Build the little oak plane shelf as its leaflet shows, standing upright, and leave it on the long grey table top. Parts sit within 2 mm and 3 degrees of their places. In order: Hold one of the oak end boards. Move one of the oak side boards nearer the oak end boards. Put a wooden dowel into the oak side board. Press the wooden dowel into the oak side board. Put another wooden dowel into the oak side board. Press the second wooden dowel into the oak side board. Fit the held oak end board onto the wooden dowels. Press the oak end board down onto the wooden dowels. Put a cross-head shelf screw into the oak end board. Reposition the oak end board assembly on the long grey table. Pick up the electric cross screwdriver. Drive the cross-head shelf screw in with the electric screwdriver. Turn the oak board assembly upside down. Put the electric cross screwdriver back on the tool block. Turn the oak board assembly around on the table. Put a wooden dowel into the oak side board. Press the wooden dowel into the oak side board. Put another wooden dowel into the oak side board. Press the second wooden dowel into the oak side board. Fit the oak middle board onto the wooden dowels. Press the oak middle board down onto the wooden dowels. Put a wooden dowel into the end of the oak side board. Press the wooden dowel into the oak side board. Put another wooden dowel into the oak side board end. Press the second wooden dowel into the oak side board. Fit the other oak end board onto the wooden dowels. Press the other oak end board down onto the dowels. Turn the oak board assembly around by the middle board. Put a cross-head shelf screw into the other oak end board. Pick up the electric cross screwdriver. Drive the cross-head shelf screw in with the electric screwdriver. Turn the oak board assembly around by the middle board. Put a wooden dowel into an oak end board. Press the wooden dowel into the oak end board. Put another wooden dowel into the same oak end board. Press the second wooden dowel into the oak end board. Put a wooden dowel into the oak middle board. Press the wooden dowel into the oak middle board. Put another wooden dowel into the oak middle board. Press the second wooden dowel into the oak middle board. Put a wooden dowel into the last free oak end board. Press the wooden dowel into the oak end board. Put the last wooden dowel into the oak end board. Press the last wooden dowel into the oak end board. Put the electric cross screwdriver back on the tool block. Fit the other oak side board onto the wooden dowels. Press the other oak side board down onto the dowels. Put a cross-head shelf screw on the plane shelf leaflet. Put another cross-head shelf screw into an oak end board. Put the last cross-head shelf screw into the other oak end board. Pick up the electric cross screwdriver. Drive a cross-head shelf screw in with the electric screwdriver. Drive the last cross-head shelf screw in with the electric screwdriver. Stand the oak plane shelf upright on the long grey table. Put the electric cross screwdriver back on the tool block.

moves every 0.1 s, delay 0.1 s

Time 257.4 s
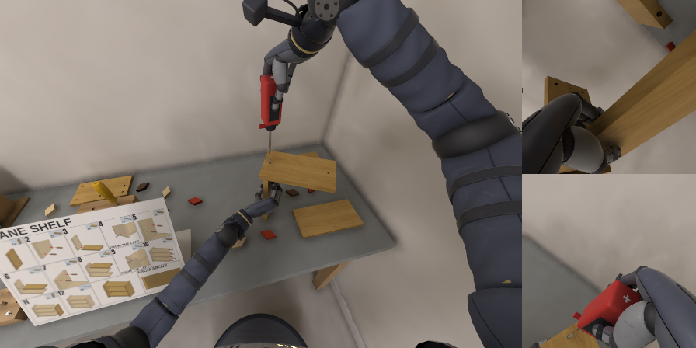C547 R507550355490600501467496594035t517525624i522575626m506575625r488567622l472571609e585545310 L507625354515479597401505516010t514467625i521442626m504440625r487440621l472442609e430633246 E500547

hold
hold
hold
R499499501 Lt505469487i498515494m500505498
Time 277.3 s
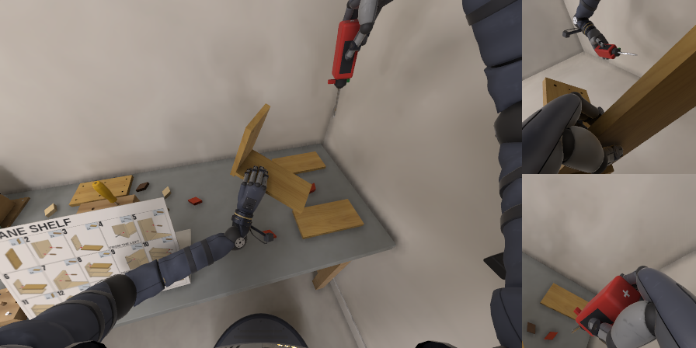C547 R550529371500600500483500599033t526528623i520578626m503575625r488563620l472571609e596533303 L500615356518499598471596506010t516467625i521442625m505441625r488442621l473444609e417622268 E500547

L498498501493500479500
L499498500493500479500
L500498500493499479500
L500497500493499479500e516506496
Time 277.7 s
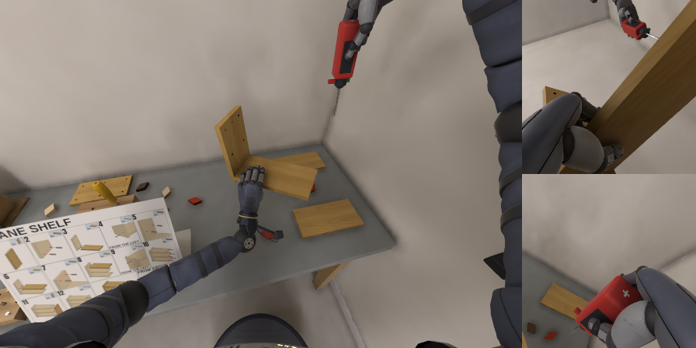C547 R550529371500600500483500599033t526528623i520578626m503575625r488563620l472571609e596533303 L499615357518504598504600495010t517467625i520441626m505442625r488443620l474445609e424626266 E500547

L500498501493499479500t499467484i500518493l499500500
L500497501493499479500e514503499
L501497500493499480500t497469485i500521492
L502497500493498480500
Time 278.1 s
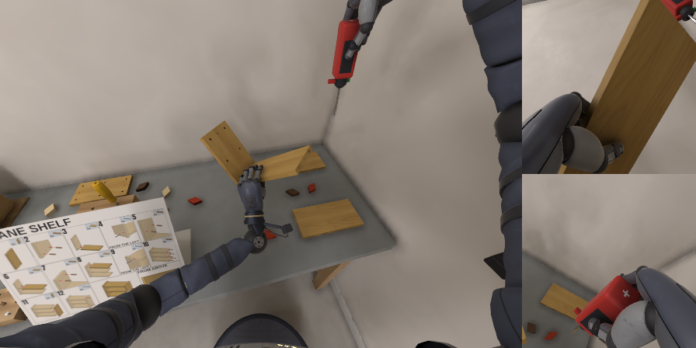C547 R550529371500600500483500599033t526528623i520578626m503575625r488563620l472571609e596533303 L499615358519509598536592484009t519465624i521438627m505442625r488445620l473445609e431628264 E500547

L502499500493498480500
L502500501493498481500
L502502501493497481500t496470486i496522491
L502506500493497480500e520501495
